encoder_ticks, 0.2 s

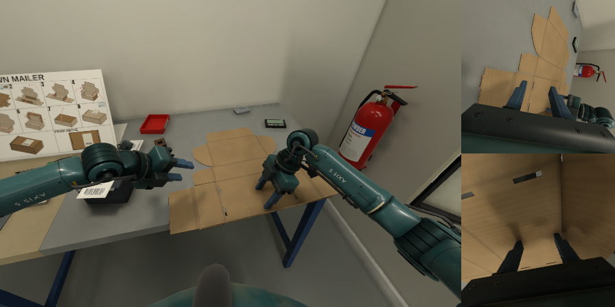R joints 41 31 -42 92 -112 94 -60, 469 -131 868, -7 38 -92, -98 -18 0, 62. L joints 63 54 -76 115 -119 41 84, 501 100 958, 49 -57 -66, 13 -70 70, 44. Torso joints 417. Base. Head -4 41. Camera 113 -6 1354, 75 -5 -65, -7 -100 0
2515,2397,1575,3090,779,3116,1368,62,2763,2658,1184,3351,699,2517,2999,44,417,0,0,2048,2003,2514

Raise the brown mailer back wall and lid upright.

2508,2396,1572,3085,774,3106,1361,62,2732,2665,1181,3248,716,2342,2940,44,417,0,0,2048,2002,2514
